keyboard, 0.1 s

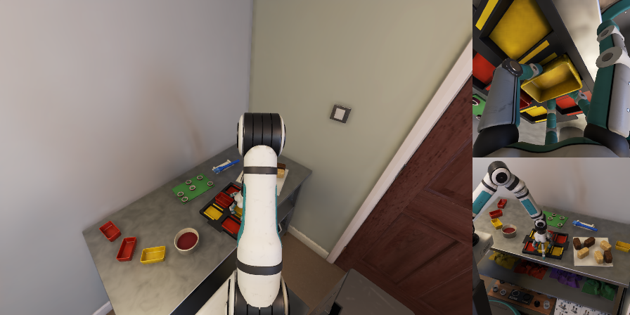R 31 825 598, -12 99 10, -61 0 -80, 59, tips 0 -37 147, 98 -32 140, 21 31 146, -22 31 147, -98 -32 140. Base. Camera 866, 0 62 78, 100 0 0

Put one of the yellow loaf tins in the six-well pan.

> thumb 0 -1 0 middle 0 1 0 ring -1 1 0
